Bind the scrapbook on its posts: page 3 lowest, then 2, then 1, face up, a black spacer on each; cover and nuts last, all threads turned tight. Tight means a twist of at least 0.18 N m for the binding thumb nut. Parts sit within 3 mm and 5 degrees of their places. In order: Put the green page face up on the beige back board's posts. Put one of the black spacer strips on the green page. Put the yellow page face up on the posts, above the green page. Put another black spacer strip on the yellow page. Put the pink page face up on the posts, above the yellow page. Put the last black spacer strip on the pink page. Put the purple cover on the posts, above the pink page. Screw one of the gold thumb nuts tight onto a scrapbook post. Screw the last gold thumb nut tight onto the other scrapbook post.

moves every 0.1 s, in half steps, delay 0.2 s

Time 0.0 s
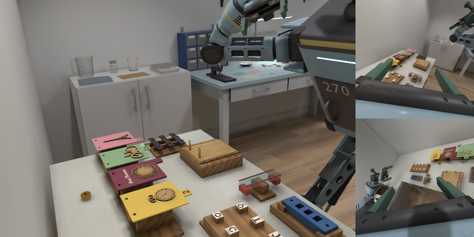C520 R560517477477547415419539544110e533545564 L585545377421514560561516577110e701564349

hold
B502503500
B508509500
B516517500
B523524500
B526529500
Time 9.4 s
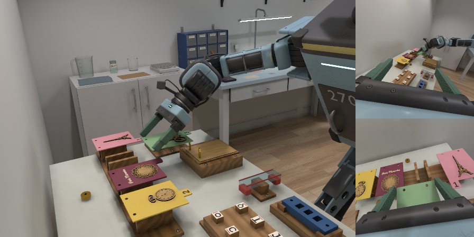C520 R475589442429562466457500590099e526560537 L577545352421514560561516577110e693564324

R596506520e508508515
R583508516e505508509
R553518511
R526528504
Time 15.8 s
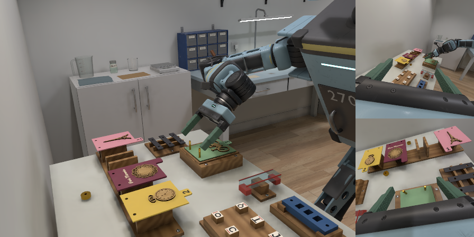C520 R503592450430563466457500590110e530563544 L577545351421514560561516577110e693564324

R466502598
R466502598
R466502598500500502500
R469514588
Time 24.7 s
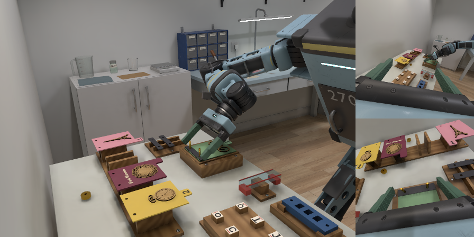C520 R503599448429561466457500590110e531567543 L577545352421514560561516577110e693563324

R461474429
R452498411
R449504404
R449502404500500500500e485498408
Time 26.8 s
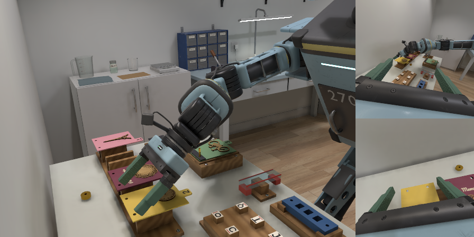C520 R468591381429562466457500590110e531559473 L577545352421514560561516577110e693563324

R494526501
R498524500
R500516500
hold
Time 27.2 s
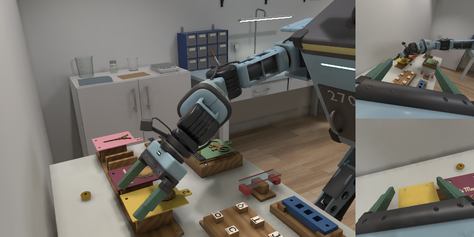C520 R467595381429561466457500590110e530558473 L577545352421514560561516577110e693564324

hold
R500500500500500500460
R500500500500500500460
R500500500500500500460
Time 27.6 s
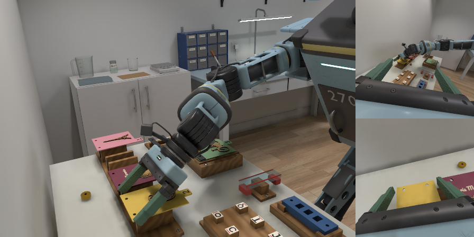C520 R467597381429562466457500590110e531559472 L577545352421514560561516577110e693564324

R500500500500500500490
R500500500500500500490
R500500500500500500490
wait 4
R500482500
R503466505
R515460529
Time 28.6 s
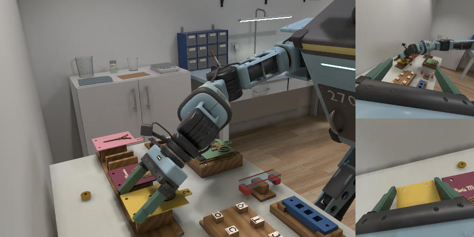C520 R467597381429562466457500590099e531559472 L577545352421514560561516577110e693564324

R531468558
R541480580
R548494591
R553502594
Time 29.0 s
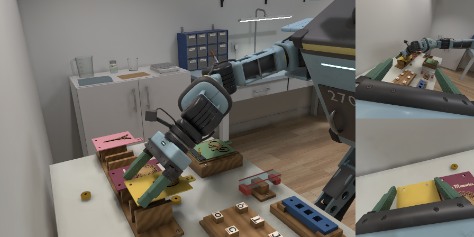C520 R470590387429561466457500590099e526557481 L577545351421514560561516577110e693564324

R553502594e486500597
R553500594
R553500596
R553502596
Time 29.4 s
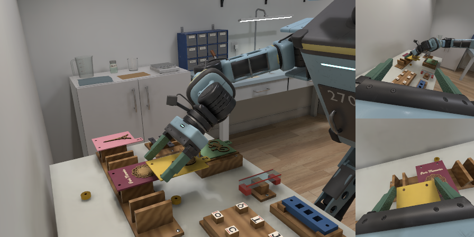C520 R481589407429561466457500590099e522558502 L577545352421514560561516577110e693564324

R551502594
R551502594e514496589
R551502594e517492590
R550504587
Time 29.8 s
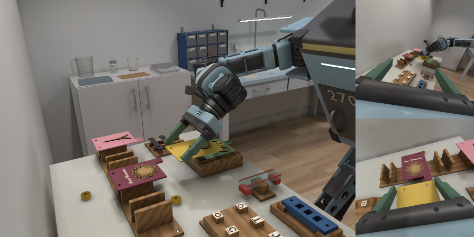C520 R492589427429561466457500590099e522559522 L577545352421514560561516577110e693564324

R544508576
R528518549
R512528524
R505522509
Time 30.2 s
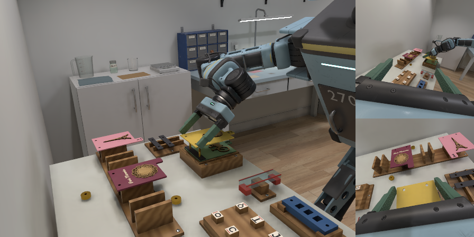C520 R503590445429561466457500590099e527558539 L577545352421514560561516577110e693564324

hold
hold
hold
hold
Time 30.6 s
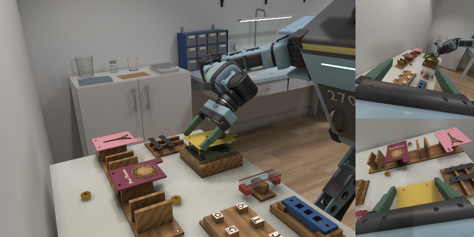C520 R504594448429561466457500590099e528560543 L577545352421514560561516577110e693564324

R498504498
R498508498
R500508498
R500506498
R500506500
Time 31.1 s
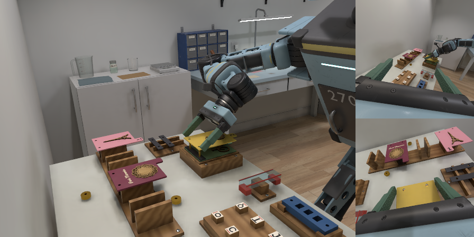C520 R504595448429562466457500590099e528560542 L577545352421514560561516577110e693564324

R500510500
hold
hold
R500506500
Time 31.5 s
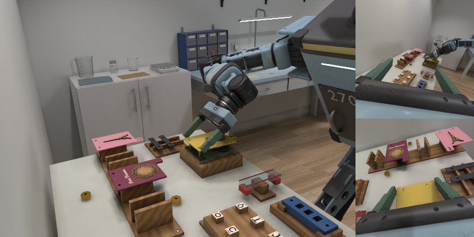C520 R504595448428561466457500590099e529561542 L577545352421514560561516577110e693563324

R500504500
R500500500
R500498500
R500496500
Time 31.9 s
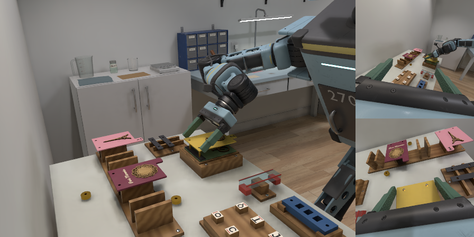C520 R504595448428561466457500590099e529561542 L577545352421514560561516577110e693564324

hold
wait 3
R500500502
R502500502
R502502502
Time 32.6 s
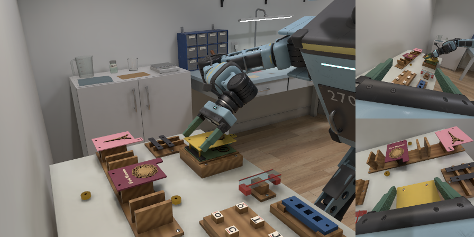C520 R504595448429562466457500590099e528561542 L577545352421514560561516577110e693564324

R500504500
R500508500
R500508500
R500506500
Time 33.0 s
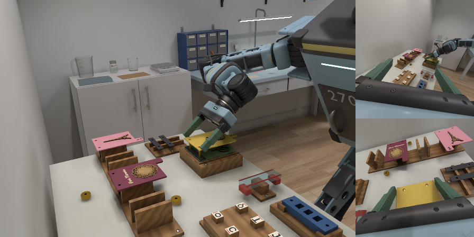C520 R504595448429562466457500590099e529561543 L577545352421514560561516577110e693564324

Re498494500
hold
hold
R500504500
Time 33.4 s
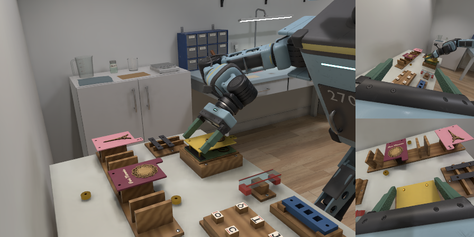C520 R504596448429562466457500590099e529561543 L577545352421514560561516577110e693564324

R500506500
R502508500
R504508501
R500506498
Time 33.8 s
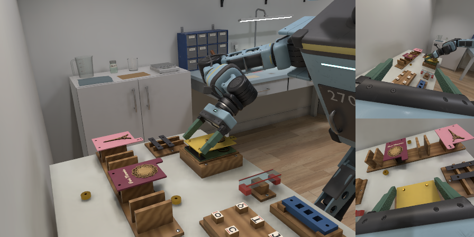C520 R504597448429562466457500590099e529561543 L577545352421514560561516577110e693564324

R496506497
R500506498
R504504501
R502502500
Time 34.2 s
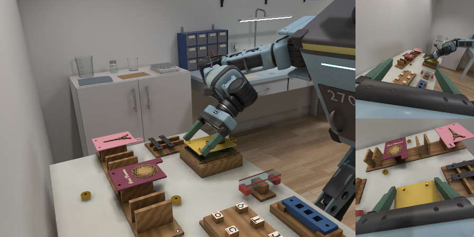C520 R504598448429562466457500590099e529562542 L577545352421514560561516577110e693564324

R500504500
R498508500
R500512500
R500510500
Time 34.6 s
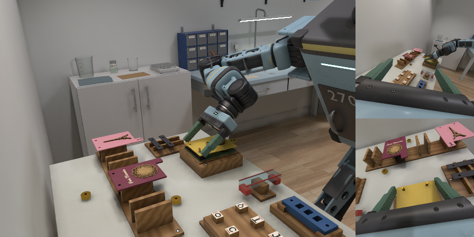C520 R504599448429562466457500590099e529562542 L577545352421514560561516577110e693564324

R500506500
hold
R500502500
hold
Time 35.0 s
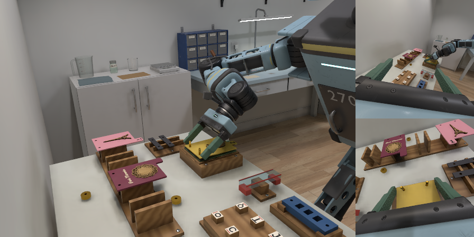C520 R504601448429562466457500590099e529563542 L577545352421514560561516577110e693564324

hold
R500502500500500500511
hold
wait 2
R500490500
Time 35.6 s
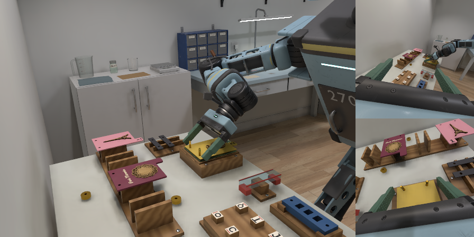C520 R504601448429561466457500590110e529563543 L577545352421514560561516577110e693564324

R498476500
R495458507
R489442516e499460520
R476448537
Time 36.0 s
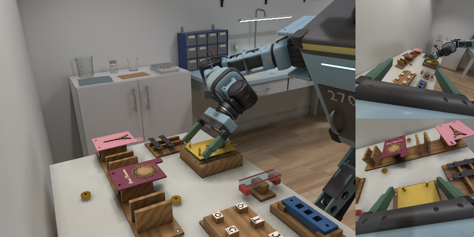C520 R504599448429561466457500590110e529563543 L577545352421514560561516577110e693564324

R457474564
R446496580
R443502586
R443502586
